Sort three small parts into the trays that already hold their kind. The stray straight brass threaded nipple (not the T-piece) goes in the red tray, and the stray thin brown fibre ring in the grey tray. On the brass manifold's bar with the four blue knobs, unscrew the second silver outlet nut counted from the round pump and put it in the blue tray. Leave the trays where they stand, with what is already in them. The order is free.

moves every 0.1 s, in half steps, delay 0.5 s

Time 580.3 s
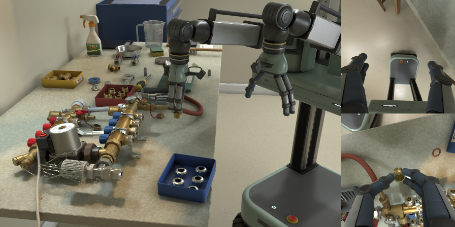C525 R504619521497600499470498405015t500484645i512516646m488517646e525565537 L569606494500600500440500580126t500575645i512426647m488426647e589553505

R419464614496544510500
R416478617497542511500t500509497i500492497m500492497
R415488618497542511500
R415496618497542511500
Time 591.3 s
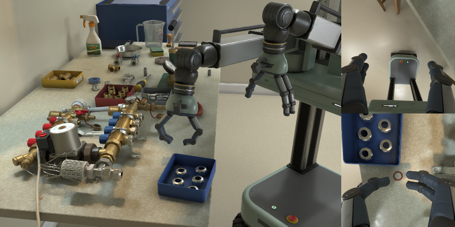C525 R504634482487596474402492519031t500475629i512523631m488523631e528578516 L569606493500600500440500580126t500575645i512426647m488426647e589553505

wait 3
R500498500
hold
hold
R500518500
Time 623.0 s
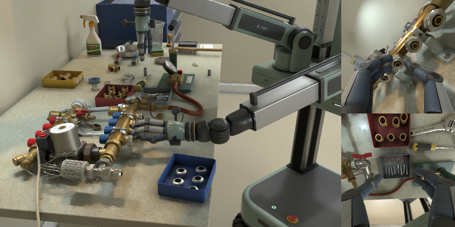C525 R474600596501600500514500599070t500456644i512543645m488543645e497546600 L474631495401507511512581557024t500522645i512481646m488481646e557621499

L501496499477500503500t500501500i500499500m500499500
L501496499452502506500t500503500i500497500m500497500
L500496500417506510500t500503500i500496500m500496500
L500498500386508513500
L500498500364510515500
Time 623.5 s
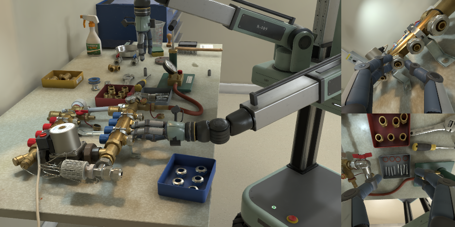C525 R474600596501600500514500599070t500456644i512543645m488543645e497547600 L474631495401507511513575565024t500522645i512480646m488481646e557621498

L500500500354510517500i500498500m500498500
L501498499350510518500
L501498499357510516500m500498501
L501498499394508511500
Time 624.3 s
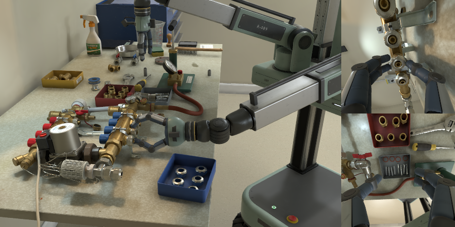C525 R474600596501600500514500599070t500456644i512543645m488543645e497547600 L474631494401507511503593465034t500527646i512475646m488476646e556621499

hold
hold
hold
Lt500495500i500504500m500505500
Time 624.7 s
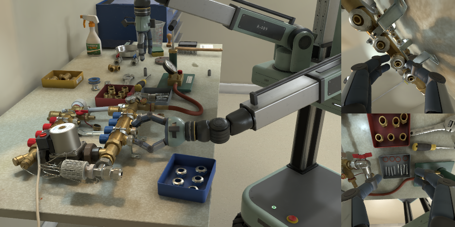C525 R474600596501600500514500599070t500456644i512543645m488543645e497547600 L474631494401508511498575434035t500527646i512475646m488475647e556621498

hold
L501498499503500500500t500495500i500504500m500506500
L501498499506500500500t500499500i500504501m500503500
L500498500523498497500t500496499i500501500m500503499
L500498500545496494500t500491497i500504499m500506498
L500498500582494491500t500487495i500507497m500509496
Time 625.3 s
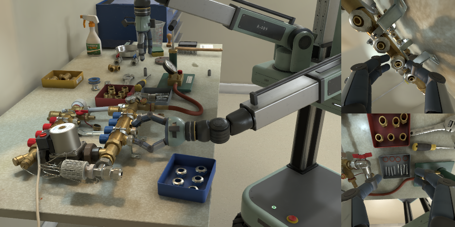C525 R474600596501600500514500599070t500456644i512543645m488543645e497547600 L474631494401507511498575433033t500526646i512475646m488475647e557621499

L500498500613492488500t500489496m500508497
L501496499637490486500t500488496i500507498m500510497
L503496500647490485500t500487496i500507498
L501496499651490483500i500508498m500510497
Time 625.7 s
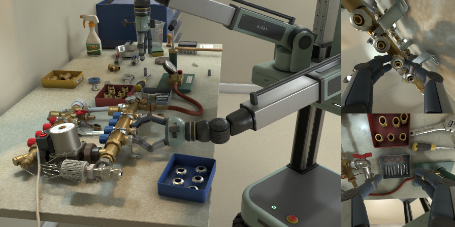C525 R474600596501600500514500599070t500456644i512543645m488543645e497547600 L474631494401507511499577436027t500523646i512479647m488479647e557621499

L501496499643490484500
L501496499605492488500
L501496499559496494500
L501496499524498498500t500488496i500506498m500507498
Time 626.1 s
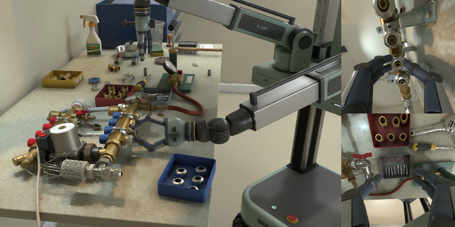C525 R474600596501600500514500599070t500456644i512543645m488543645e497547600 L474631494401507511505598483024t500521645i512480646m488480646e556621499

Li500505498
Lt500489496
Li500505499
Lt500495498i500503499m500503499
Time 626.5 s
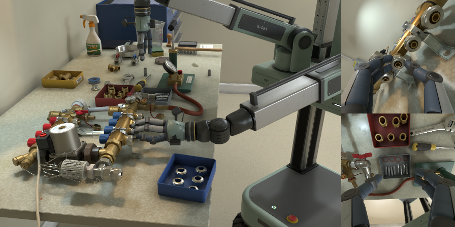C525 R474600596501600500514500599070t500456644i512543645m488543645e497546600 L474631494401507511512581557023t500521645i512481646m488481646e557621499

Lt500499500i500501500m500499500
L501496499487500501500t500502500i500498500m500498500
L501496499468502504500t500503500i500495500m500496500
L500498500434504508500t500503500m500496500
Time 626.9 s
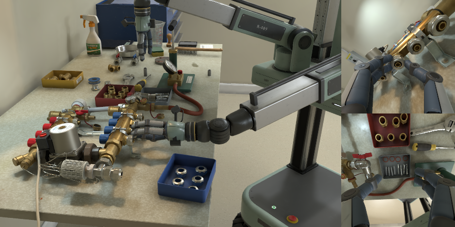C525 R474600596501600500514500599070t500456644i512543645m488543645e497546600 L474631495401507511512575565024t500522645i512481646m488481646e557621499

L500498500400508511500i500497500
L500500500373510515500
L501498501357510516500m500498500
L503498500352510517500i500499500
L501498501350510518500
L500498500374508514500
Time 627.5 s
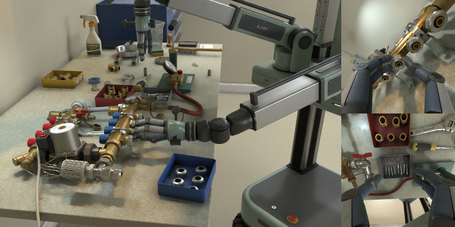C525 R474600596501600500514500599070t500456644i512543645m488543645e497547600 L474630494401507511512583554031t500526646i512477646m488478646e557621498

L500498500418506509500
Li500499501
hold
hold
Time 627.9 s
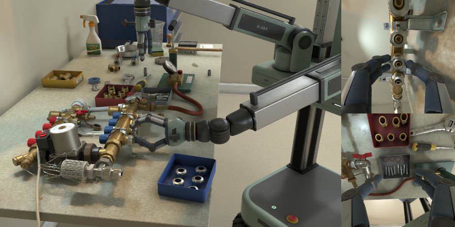C525 R474600596501600500514500599070t500456644i512543645m488543645e497547600 L474631494401507511505599484034t500526646i512476646m488475646e557621498

hold
Lt500495500i500506500m500505500
hold
Lt500495500i500506500m500505500
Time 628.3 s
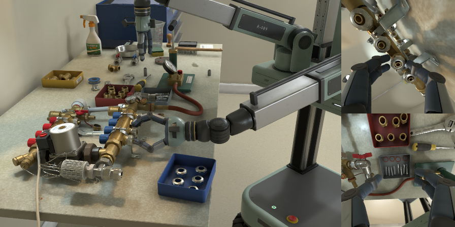C525 R474600596501600500514500599070t500456644i512543645m488543645e497547600 L474631494401507511498576435034t500526646i512475646m488475646e557621499

L501498499506500500500t500498499i500502499m500501500
L501498499523498497500t500494498i500504498m500503499
L500498500547496495500t500491497i500506498m500505499
L500498500582494491500m500505498
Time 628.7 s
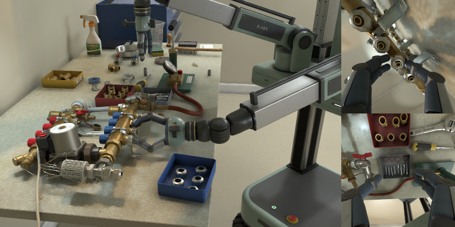C525 R474600596501600500514500599070t500456644i512543645m488543645e497547600 L474631494401507511498575434030t500524646i512477647m488477647e557621499

L501498501613492488500t500492497i500507498
L503498500636490485500t500490497i500508498m500505498
L503498500646490483500
L501496499651490483500t500489496i500509497m500506498
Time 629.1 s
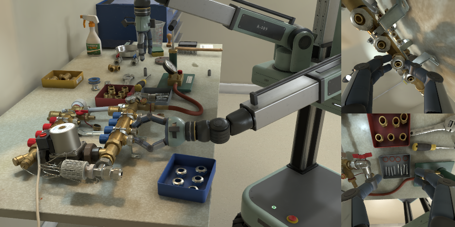C525 R474600596501600500514500599070t500456644i512543645m488543645e497547600 L474631494401507511499579438025t500522645i512479647m488480646e557621498

L501496499644490485500t500488496i500510497m500507498
L501496499605492488500
L501496499559496494500m500506498
hold
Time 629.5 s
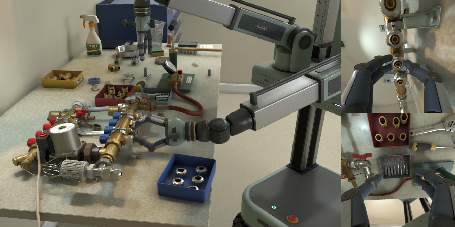C525 R474600596501600500514500599070t500456644i512543645m488543645e497547600 L474631494401507511506600493024t500521645i512480646m488481646e557621499

Lt500491497i500507498m500504499
Lt500492497i500506498m500503499
Lt500491497i500507498
Lt500495499i500503499m500502500
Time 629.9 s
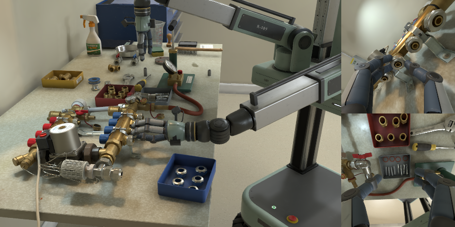C525 R474600596501600500514500599070t500456644i512543645m488543645e497547600 L474631495401507511512579561023t500521645i512480646m488482646e557621499

Lt500499500i500500501m500501500
L501496499489500500500t500502500i500498500m500498500
L501498499469502503500t500504500i500496500m500495500
L500498500435504506500
L500498500400506513500i500497500m500497500
L501498501373508515500i500498500m500498500
L501498501357510516500m500498500
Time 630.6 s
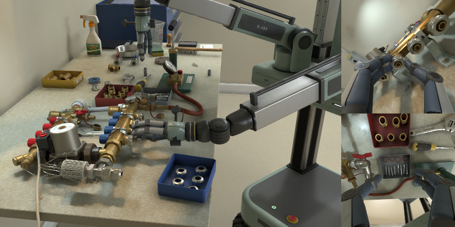C525 R474600596501600500514500599070t500456644i512543645m488543645e497547600 L474631494401507511512575565025t500522646i512480647m488482646e557621498

L501498501352510517500
L500498500349512517500
L500498500374510514500
L501498499418506509500
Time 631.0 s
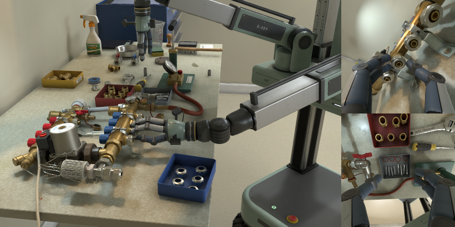C525 R474600596501600500514500599070t500456644i512543645m488543645e497547600 L474631494401507511511590541032t500526646i512476647m488477646e557621498

Li500499500m500499501
hold
hold
hold
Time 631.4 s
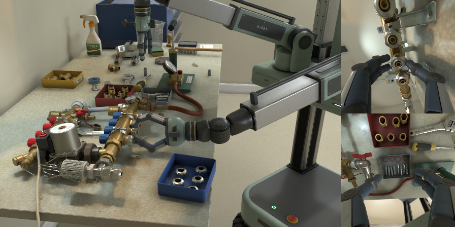C525 R474600596501600500514500599070t500456644i512543645m488543645e497547600 L474631494401507511503593464034t500526646i512475647m488476646e557621499

Lt500495500i500505500m500506500
hold
Lt500495500i500505500m500506500
L500498500506500500500t500498499i500501499m500502499
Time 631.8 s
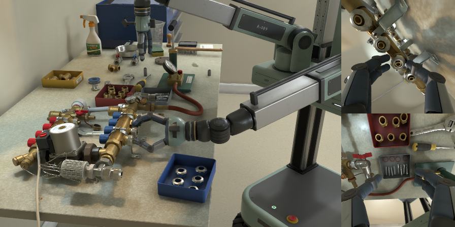C525 R474600596501600500514500599070t500456644i512543645m488543645e497547600 L474631494401507511498575434035t500526646i512475647m488475647e557621498

L500498500523498497500t500494497i500504498m500504498
L500498500547496495500t500489496i500508497m500507497
L501498501582494491500t500490497i500507498m500506498
L501498501614492487500t500492498i500506499m500505499
L501498501636490485500m500504499
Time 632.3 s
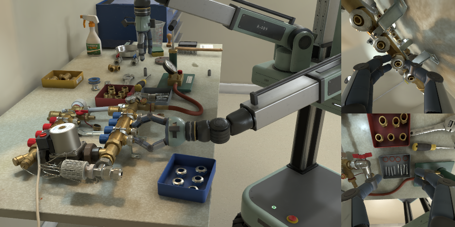C525 R474600596501600500514500599070t500456644i512543645m488543645e497547600 L474631494401507511498575434027t500523646i512478647m488480647e557621498

L501498501646490483500m500505499
L501496501648490483500t500490496i500507498
L501496501644490485500t500488496i500508498m500506498
L500496500606492489500m500507498
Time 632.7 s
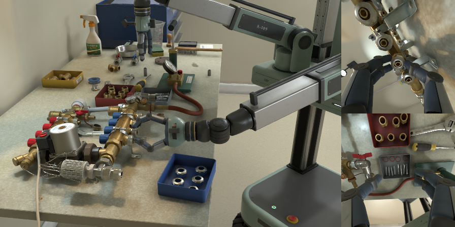C525 R474600596501600500514500599070t500456644i512543645m488543645e497547600 L474631494401507510501587450024t500521645i512479646m488482646e557621499

hold
Lt500490497i500506498m500505498
L501496499507500499500t500492498i500505499m500504499
Lt500490497i500506498m500504498
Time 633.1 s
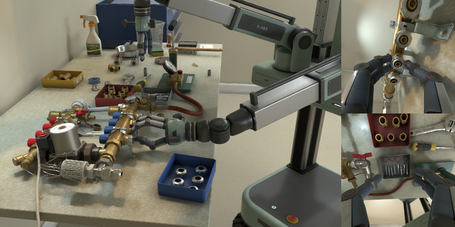C525 R474600596501600500514500599070t500456644i512543645m488543645e497547600 L474631494401507511510597524024t500521645i512480646m488482646e557621499

Lt500489496i500507498m500505498
L500496500t500492498i500504499m500503499
hold
hold
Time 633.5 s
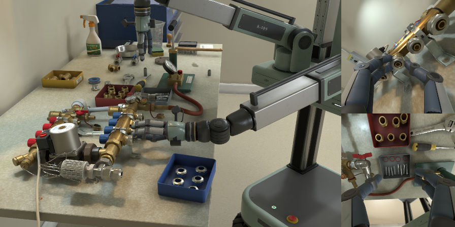C525 R474600596501600500514500599070t500456644i512543645m488543645e497546600 L474631494401507511512575565023t500521645i512480646m488482646e557621499

L500496500499500501500t500494498m500502499
L500496500496500501500t500498500i500501500m500501500
L501496501477502503500t500501500i500499500m500499500
L501496501455502506500t500503500i500497500m500497500
L501496501417506510500t500503500i500496500m500496500
L501498499386508513500i500497500
L501500499363510516500m500498500
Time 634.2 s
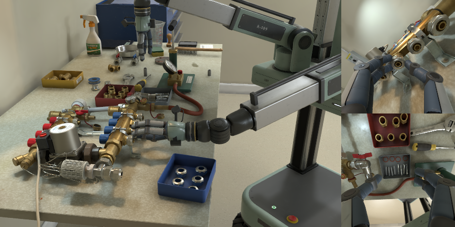C525 R474600596501600500514500599070t500456644i512543645m488543645e497547600 L474631494401507511513575565024t500522645i512480646m488482646e557621498

L501500499354510517500i500499500m500497500
L501498499350510518500
L500498500357510516500
L500498500395506512500i500499500m500498500
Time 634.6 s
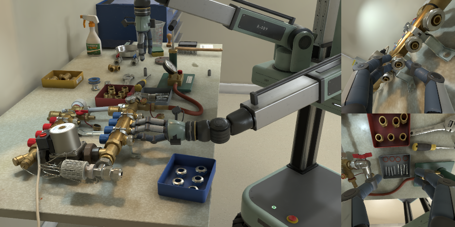C525 R474600596501600500514500599070t500456644i512543645m488543645e497547600 L474630495401507511511587549029t500525646i512477646m488480646e557621499

L500498500441504506500
hold
hold
L501498499497500500500
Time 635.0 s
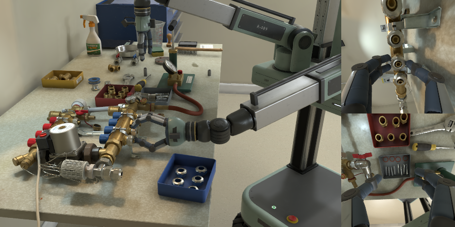C525 R474600596501600500514500599070t500456644i512543645m488543645e497547600 L474631494401507511504597474033t500526646i512476646m488477646e557621498

hold
hold
hold
Lt500494499i500504500m500504500
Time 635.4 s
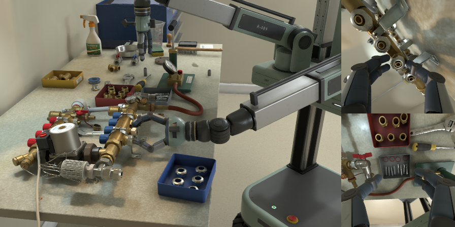C525 R474600596501600500514500599070t500456644i512543645m488543645e497547600 L474631494401507511498575434034t500526646i512475646m488475646e557621499

L501498501503500500500
Lt500495500i500504501
L501498501506500500500t500499500i500501500m500501500
L501498501521498498500t500496499i500502500m500501500
L501498501545496494500t500493497i500504498m500504499
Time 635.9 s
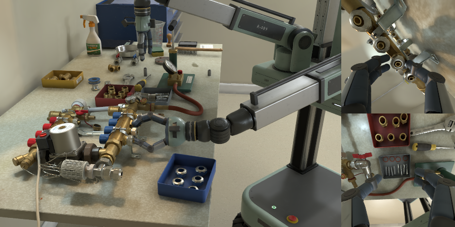C525 R474600596501600500514500599070t500456644i512543645m488543645e497547600 L474631494401507511498574433034t500526646i512475646m488475646e557621498

L500498500582494491500t500490497i500506498m500505499
L501496501614492487500t500490497m500505499
L501496501637490486500t500489496i500507498m500505498
L501496501646490483500t500489496m500505498
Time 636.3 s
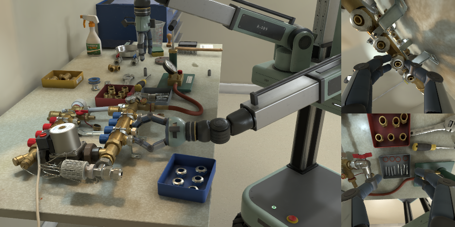C525 R474600596501600500514500599070t500456644i512543645m488543645e497547600 L474631494401507511498576435028t500523646i512478647m488478646e557621498

L501496501650490485500t500488496i500507498m500506498
L501496499643490484500
L501494499605492488500
L501494499561496493500
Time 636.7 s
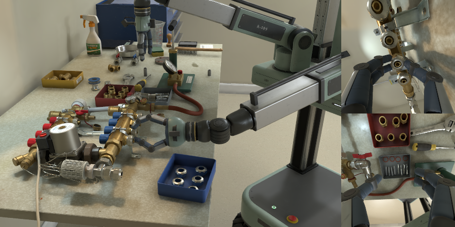C525 R474600596501600500514500599070t500456644i512543645m488543645e497547600 L474631494401507511504596474024t500521645i512479646m488480646e557621499

Lm500505499
hold
hold
hold
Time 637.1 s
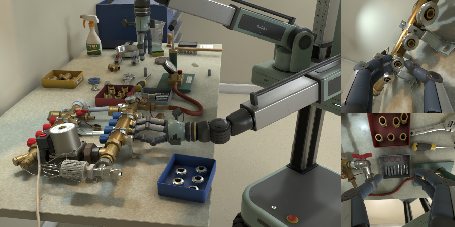C525 R474600596501600500514500599070t500456644i512543645m488543645e497547600 L474631495401507511512585551024t500521645i512480646m488481645e557621499

Lt500494498i500504499m500502499
L501496499496500501500t500499500i500500501m500499500
L501496499477500503500t500502500i500498500m500498500
L500496500452502506500t500503500i500496500m500496500
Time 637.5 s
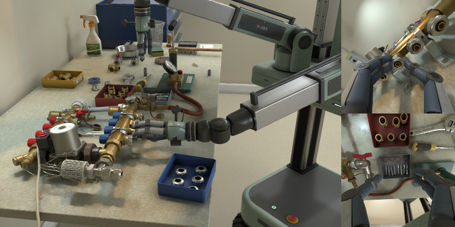C525 R474600596501600500514500599070t500456644i512543645m488543645e497546600 L474631495401508511513575565024t500521645i512480646m488481646e557621499

L500498500417506510500
L500498500386508513500
L501500499363510516500
L503500500354510517500i500499500m500498500
L501500501350510518500
L501498501357510516500
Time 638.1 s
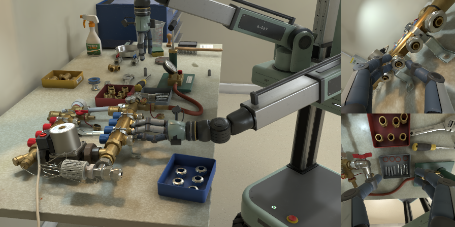C525 R474600596501600500514500599070t500456644i512543645m488543645e497546600 L474630494401507511512583554030t500525646i512478646m488479646e557621499

L500498500395508512500t500501500m500499501
L500498500441504506500i500499500m500499501
L501498499476502502500
hold
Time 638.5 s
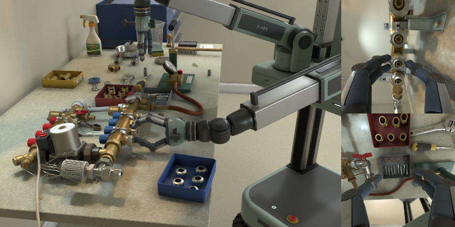C525 R474600596501600500514500599070t500456644i512543645m488543645e497547600 L474631494401507511505599484033t500526645i512476646m488477646e557621499

hold
hold
Lt500495500i500504500m500505500
hold
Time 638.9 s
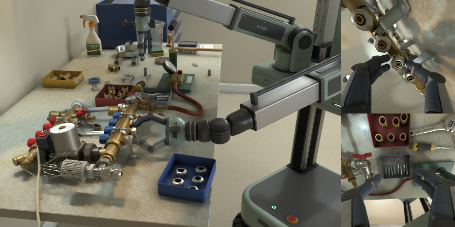C525 R474600596501600500514500599070t500456644i512543645m488543645e497547600 L474631494401507511498576435034t500527645i512475646m488475647e557621499

L500498500503500500500t500495500i500504500m500505500
L500498500506500500500t500499500i500499500m500501500
L500496500523498497500t500495498i500502499m500503499
L501496501545496494500t500491497i500505499m500506498
L501496501582494491500t500487496i500509498m500509497
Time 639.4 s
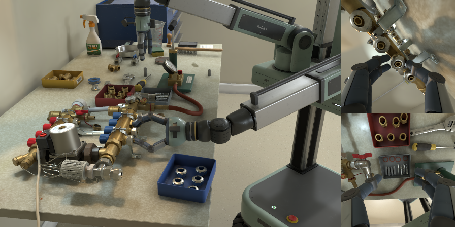C525 R474600596501600500514500599070t500456644i512543645m488543645e497547600 L474631494401507511498575433033t500526645i512475646m488476647e557621498

L501496501613492488500t500488496
L501498501637490486500t500486495i500508498m500509497
L501496501647490485500t500488496i500506499m500508498
L501496501651490483500t500486495i500507498m500509497
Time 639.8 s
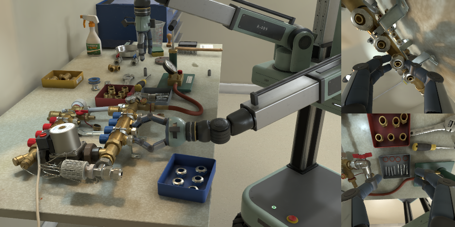C525 R474600596501600500514500599070t500456644i512543645m488543645e497547600 L474631494401507511499577436027t500523646i512478646m488479647e557621498

L503496500643490484500
L504496499605492488500
L507496499
L508496497
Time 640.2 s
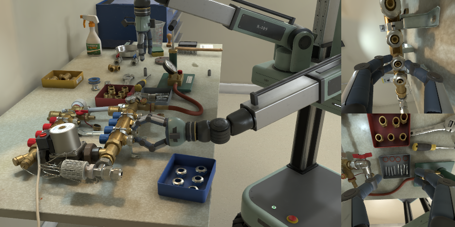C525 R474600596501600500514500599070t500456644i512543645m488543645e497547600 L474631494401507511506600494024t500522645i512481646m488481646e557621498

Lt500491497i500504498m500505498
hold
hold
L501498499t500489497i500506499m500507498
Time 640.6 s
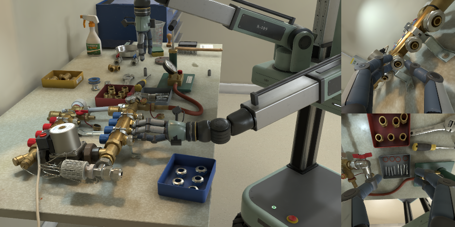C525 R474600596501600500514500599070t500456644i512543645m488543645e497546600 L475631494401507511512581557024t500522645i512481646m488481646e557621499

Lt500488496i500507498m500508498
L508498497t500487496i500508498m500509498
L520498497
L530492496m500509497
